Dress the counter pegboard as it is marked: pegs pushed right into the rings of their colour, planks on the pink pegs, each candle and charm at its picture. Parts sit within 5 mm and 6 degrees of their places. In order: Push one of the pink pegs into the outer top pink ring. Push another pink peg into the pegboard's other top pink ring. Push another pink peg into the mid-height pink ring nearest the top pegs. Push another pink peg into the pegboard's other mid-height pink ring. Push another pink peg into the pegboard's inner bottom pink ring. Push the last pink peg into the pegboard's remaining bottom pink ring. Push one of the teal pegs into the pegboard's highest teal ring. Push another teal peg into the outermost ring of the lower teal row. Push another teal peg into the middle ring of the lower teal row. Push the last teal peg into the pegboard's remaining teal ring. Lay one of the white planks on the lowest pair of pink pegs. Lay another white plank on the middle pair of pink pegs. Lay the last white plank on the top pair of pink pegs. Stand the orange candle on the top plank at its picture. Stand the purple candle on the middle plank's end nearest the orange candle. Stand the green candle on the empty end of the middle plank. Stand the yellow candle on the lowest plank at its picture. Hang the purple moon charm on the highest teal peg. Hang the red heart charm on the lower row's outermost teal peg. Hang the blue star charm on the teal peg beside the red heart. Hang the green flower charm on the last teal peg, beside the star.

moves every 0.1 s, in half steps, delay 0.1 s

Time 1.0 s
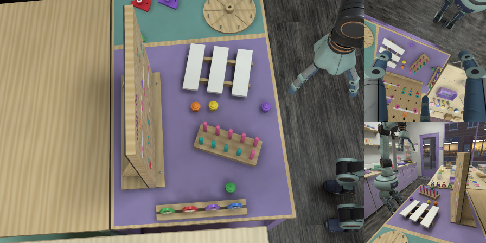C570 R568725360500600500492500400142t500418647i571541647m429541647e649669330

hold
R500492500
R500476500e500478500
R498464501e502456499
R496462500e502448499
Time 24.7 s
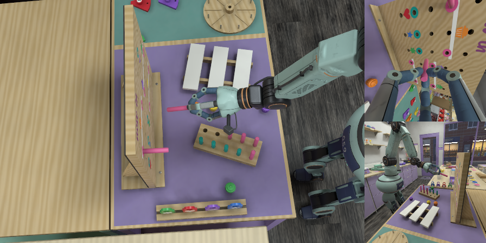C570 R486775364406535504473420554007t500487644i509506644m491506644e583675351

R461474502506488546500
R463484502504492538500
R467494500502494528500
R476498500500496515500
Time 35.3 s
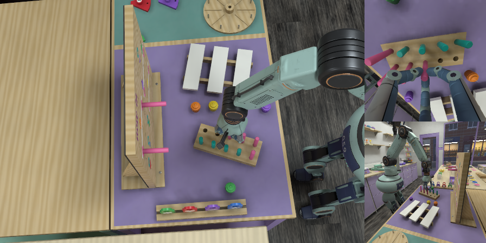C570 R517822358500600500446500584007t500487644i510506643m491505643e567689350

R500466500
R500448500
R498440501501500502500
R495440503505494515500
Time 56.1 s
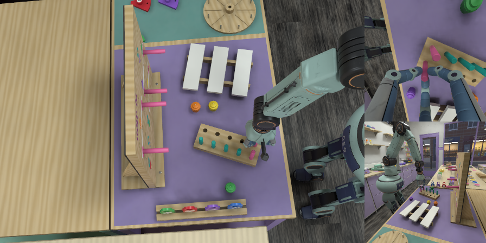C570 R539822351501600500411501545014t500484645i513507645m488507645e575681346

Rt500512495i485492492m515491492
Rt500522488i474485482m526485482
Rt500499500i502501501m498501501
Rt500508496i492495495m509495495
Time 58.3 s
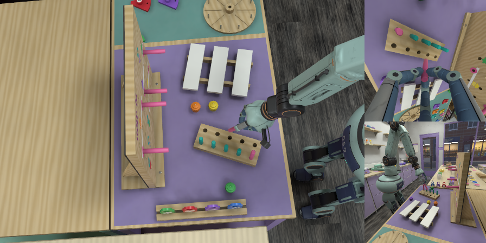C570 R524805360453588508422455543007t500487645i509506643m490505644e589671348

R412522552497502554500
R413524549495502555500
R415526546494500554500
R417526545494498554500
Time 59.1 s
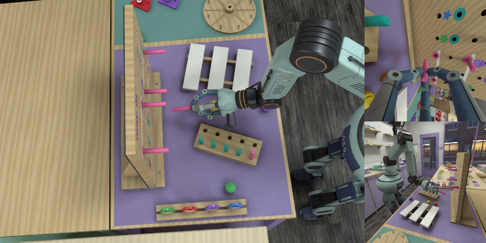C570 R486812380405530502475416548007t500487645i509506643m490505644e558708369

R459512510497494537500
R471508504499496527500
R481506502
R489504501500498504500
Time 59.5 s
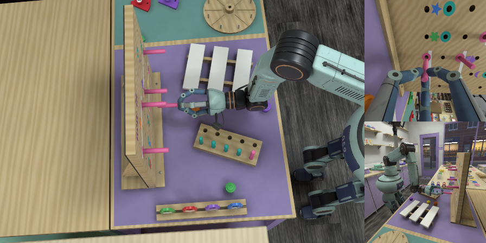C570 R476813382400503497496413549007t500487645i509506643m490505644e552727374

hold
hold
hold
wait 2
R491498500499500498500
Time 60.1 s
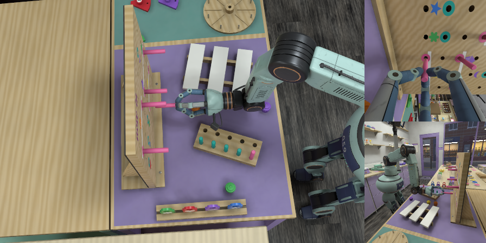C570 R474814382400501496498413549007t500487645i509506643m490505644e551729374

R485496500500500496500
R482498499
R484500499
R486502498
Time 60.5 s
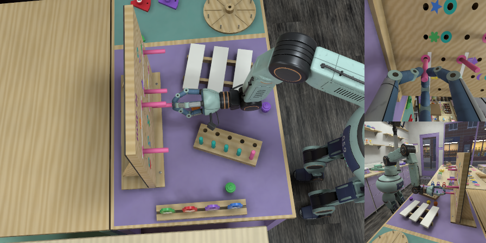C570 R471813382400503496496413549007t500487645i509506643m490505644e551728373

R487500500
R487500500
R487500500
hold
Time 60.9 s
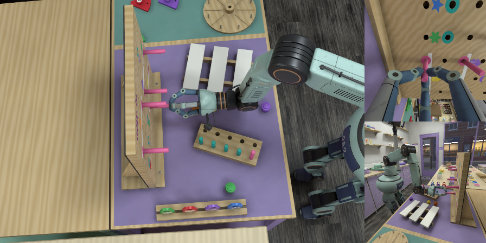C570 R469813382400503496496413549007t500487644i509506643m490505644e551729373

hold
hold
R480500500
R469500499
R466498498t500521487i477485481m525484479
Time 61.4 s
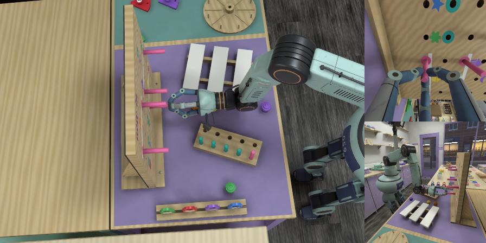C570 R467814382400503496496413549007t500487644i509506643m491505644e551729372

R471498498
R477500497
R481500498
hold
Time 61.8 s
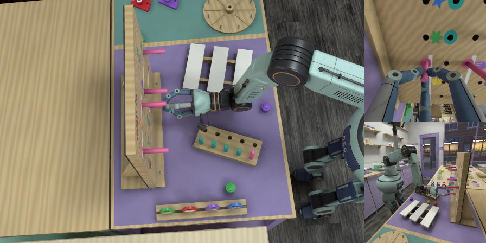C570 R463814382400503496496413549007t500487644i509506643m490505643e550730371

hold
R493500499
R497500499t500516491i482488488m520488486
R499500498t500506497i494496496m507496496
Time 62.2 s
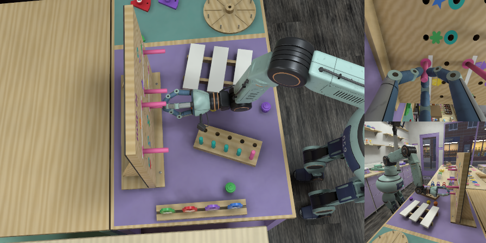C570 R463814382400503496496413549007t500487644i509506643m490505643e550730371

Rt500499500i501500500m499500500
R497500499t500497500i502501500m498501500
Ri502501500m498501500
hold
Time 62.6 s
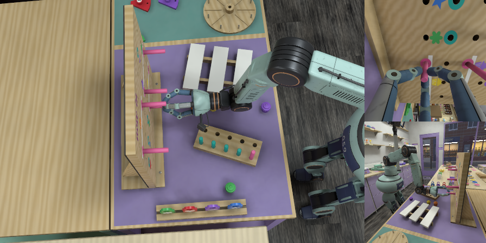C570 R463813382400503496496413549012t500484645i511507644m488506644e550730371

Rt500499500
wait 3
R525500502t500501500
R547498502501500497500
R557496500500502485500
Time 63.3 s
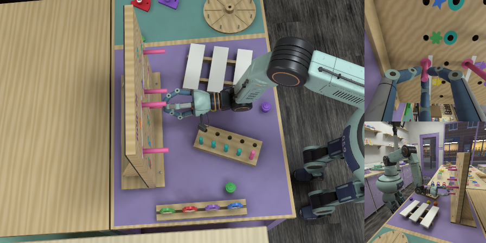C570 R465814382400503496496413549014t500483645i512507644m487507644e550729372

R558494493499506470500t500499500i501500500m499501500
R561490479502508457500t500497501i503502502m497502501
R562488467503506450500t500496501i504503502m496503502
R564486457503504448500t500497501i504503502m496503502
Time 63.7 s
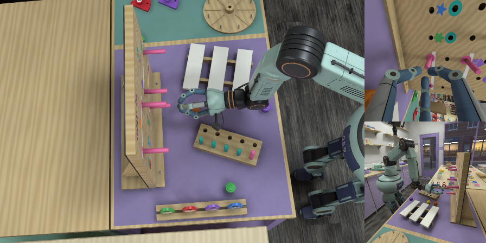C570 R478813380403523500480415549016t500483645i513507644m487507644e555714370

R564484448504504447500t500498501i503502501
R570480441506502446500i503501501m498501501
R574476437504500447500t500499501
R581474432503498446500
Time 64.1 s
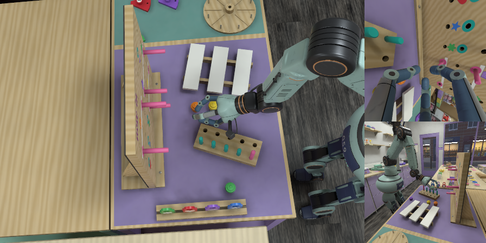C570 R493811369418557504451427547024t500480646i517510646m483510646e566691358

R585476430503498448500
R587476431502498446500
R586478434500496447500
R587484436499496445500
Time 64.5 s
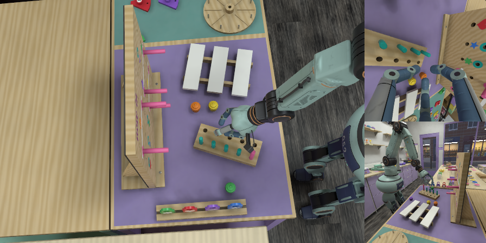C570 R515806353450586504424454545025t500479647i518510646m482510647e586673345

R580494443497498446500
R563506451496498449500
R547516463497500455500
R529526478498502463500
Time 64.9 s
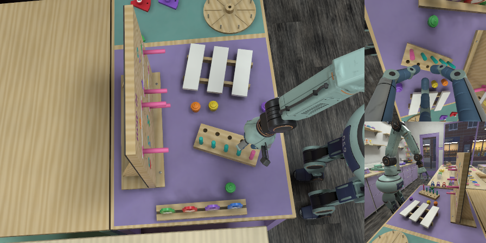C570 R532806342485599501412486544025t500479647i518510646m482510647e588672341

R513528490499502474500
R505520496498500486500
R500510500
hold
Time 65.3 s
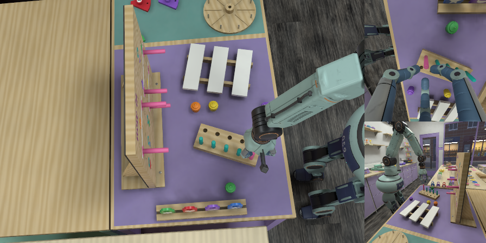C570 R535810339501600500411500545025t500479647i518510646m482510647e582675340

R500502500
hold
hold
hold
R498516501
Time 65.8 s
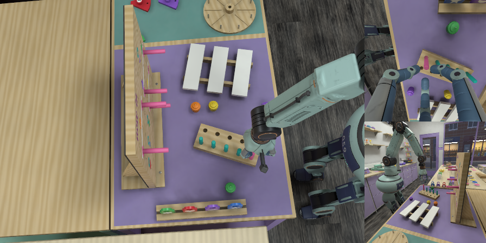C570 R535811339500600500411500545025t500479647i518510646m482510647e582675340

R496534500500502500500
R496544500
R498544501500500500500t500503500i497499501m502499500
R500534500t500506498i494497498m506496497
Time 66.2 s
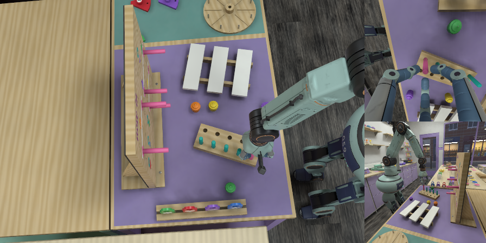C570 R535817339501600500411501546025t500479647i518510646m482510647e577679340

R500520500t500502500i498499500m502499500
R500508500t500507497i492495496m508495496
Rt500499501i501501501m499501502
Rm498501501
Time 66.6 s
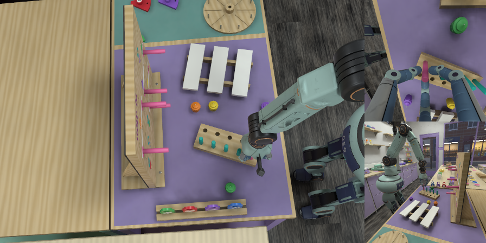C570 R535822340501600500411500546013t500485645i513507645m488507645e574682340

R500500500t500501500i498499500m501499500
Rt500513494i484491491m516491491
Rt500523487i473484481m527485481
Rt500500501i500499500m501500500
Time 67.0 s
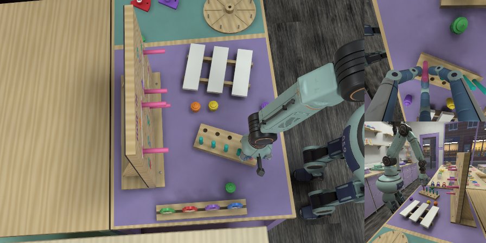C570 R535822340501600500411500546011t500486645i511507645m489506645e574682340

Rt500509496i489493494m511494494
Rt500518489i479487484m522488484
Rt500523485i473485478m527484478
Ri474485479
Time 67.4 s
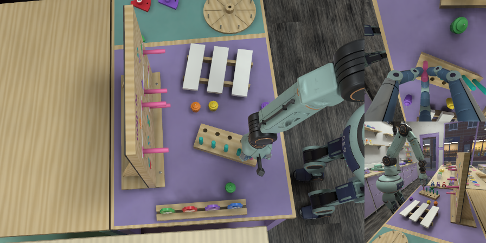C570 R535822340501600500411500546008t500487645i510506645m489506645e574682340

hold
Rt500521487
hold
hold
R500484500
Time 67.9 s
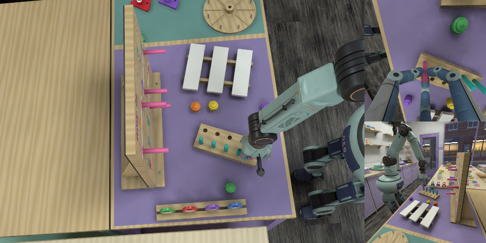C570 R535822340501600500411500546007t500488645i509506644m490506644e574682340

R500466500
R500450500
R498440505
R487440528
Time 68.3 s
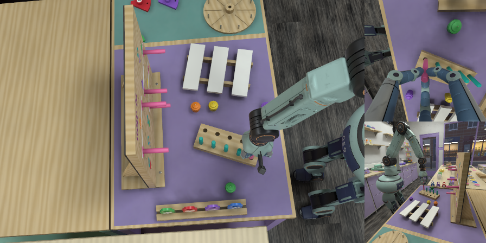C570 R534814340500600500411500546007t500488645i509506644m490506644e578678340

R475452556501502502500
R461472582506506517500
R453490599512510536500
R450500607515510546500
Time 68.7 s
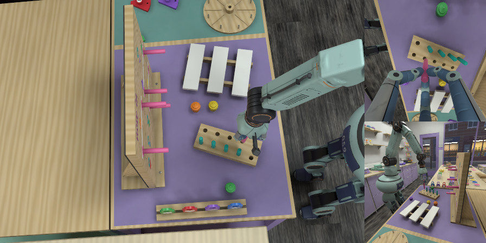C570 R526805357487599504414487549007t500488645i509506644m490506644e585673346

R447506608515510551500
R444514607511508552500
R440516605507506554500
R439516605505504553500
